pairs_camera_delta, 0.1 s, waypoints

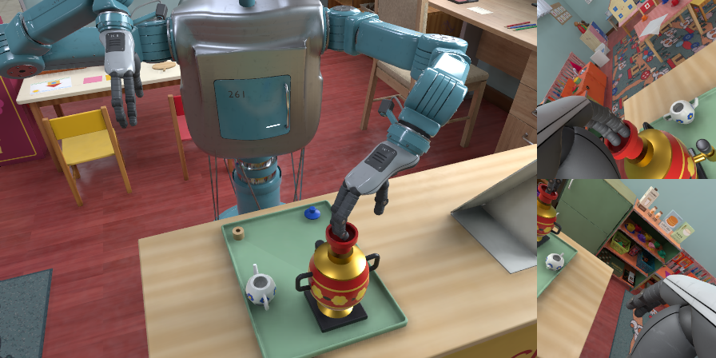R -263 -144 807, 3 79 61, 9 61 -79, 96, tips 15 -12 123, 21 106 124, 4 106 125. L 152 65 684, 0 81 59, 82 -34 47, 75, tips 15 -2 125, 21 -93 125, 4 -92 124. Base. Camera 682, -3 -79 -61

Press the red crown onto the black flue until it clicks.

R: position x=+0 y=+1 z=-1 rotation rx=+0.1 ry=+0.0 rz=+0.0 | L: position x=+5 y=+14 z=+14 rotation rx=+2.0 ry=+0.5 rz=-1.5 grip=-2 thumb thumb_x=+0 thumb_y=+0 thumb_z=+0 index index_x=-1 index_y=+3 index_z=+0 middle middle_x=+1 middle_y=+2 middle_z=+3 | base forward=+0 left=+0 turn_left=+0.0
